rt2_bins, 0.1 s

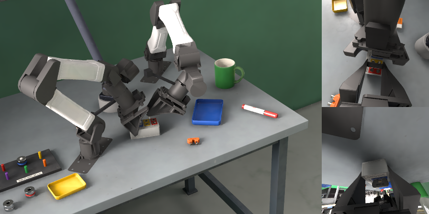R 153 -156 24, 42 24 -87, -49 87 0, 60. L 202 -124 83, -52 -41 -75, -50 86 -11, 39. Camera 841 -1529 1018, -33 79 -51, 93 35 -7

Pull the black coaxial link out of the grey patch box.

0 128 128 128 128 128 128 86 135 133 129 129 129 134 157
